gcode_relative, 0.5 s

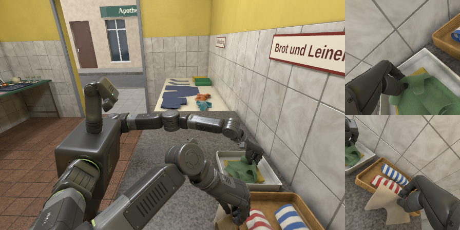R 538 -328 178, 14 -2 -99, 98 -10 14, 0, tips 16 36 124, 21 51 126, 5 50 125, -13 47 122, -27 49 109. L 767 -5 49, 8 -1 -100, -99 7 -8, 0, tips 15 -38 125, 22 -52 126, 4 -52 126, -13 -47 122, -27 -49 109. Base. Camera 377 -637 604, 2 91 -41, 100 -3 -3

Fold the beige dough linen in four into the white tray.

T2 G91 G1 X1.1 Y0.1 Z-2.8 A-0.2 B-0.4 C0.1 S0.4
